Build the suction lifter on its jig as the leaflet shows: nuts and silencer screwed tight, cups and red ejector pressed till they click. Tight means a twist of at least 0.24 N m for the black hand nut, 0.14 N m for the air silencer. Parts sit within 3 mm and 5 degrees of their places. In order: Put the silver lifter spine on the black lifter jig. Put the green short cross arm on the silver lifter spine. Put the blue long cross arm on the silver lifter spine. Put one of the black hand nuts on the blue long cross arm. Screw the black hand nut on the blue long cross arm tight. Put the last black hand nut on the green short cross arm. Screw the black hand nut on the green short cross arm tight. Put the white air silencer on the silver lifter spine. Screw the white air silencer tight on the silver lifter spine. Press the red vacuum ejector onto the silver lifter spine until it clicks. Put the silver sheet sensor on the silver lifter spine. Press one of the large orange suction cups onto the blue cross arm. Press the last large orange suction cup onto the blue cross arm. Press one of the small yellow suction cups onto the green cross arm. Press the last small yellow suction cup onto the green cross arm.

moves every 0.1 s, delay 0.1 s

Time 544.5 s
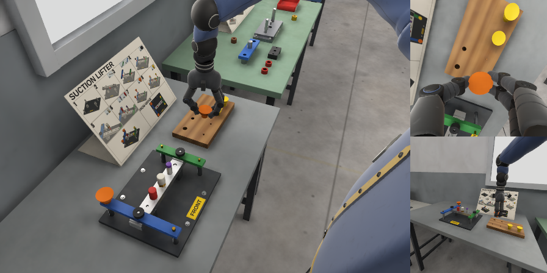C545 R497680464499600501600501493029t500474675i515526678m485525677e590551502

R493489439500494499500
R493490439500493499500
R493491439500492498500
R493491439500492498500e461492480
R493490438499492499500e461492477
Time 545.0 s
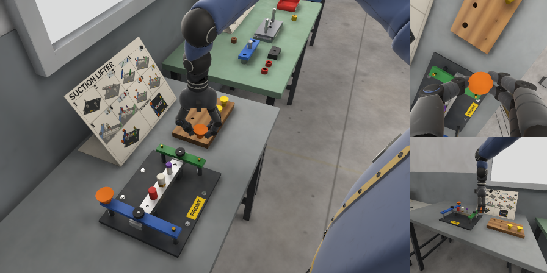C545 R493675431501600502600499507029t500474675i515526678m485525677e570546494

R492489439499492499500e461493475
R493490438499492499500e459493471
R492491438500492499500e459495470
R493490440500493499500e461497469
R493490439499493499500e461496465
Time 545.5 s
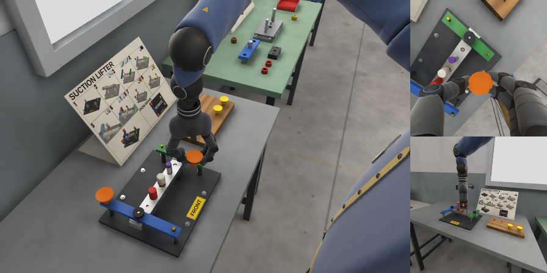C545 R489670397503600503598497522029t500474675i515526678m485525677e546541477

R493491440499493499500
R493492439499493499500
R493494440499493499500
R494501447500494499500
R495509457500496499500e472508468
